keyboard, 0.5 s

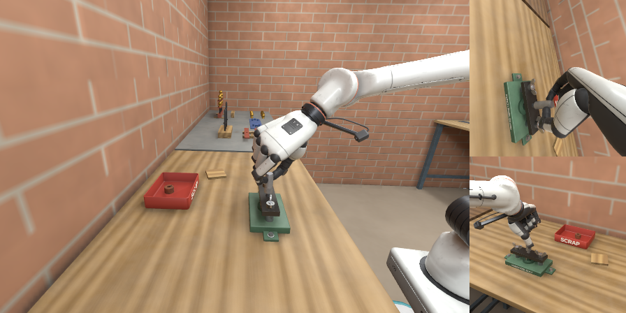R 91 271 552, -27 90 33, -79 -1 -62, 7, tips 24 46 154, 26 83 157, 9 64 89, -14 60 80, -31 60 72. Base. Camera 1223, 1 35 94, 100 -2 0

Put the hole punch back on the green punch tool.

> f13 x7
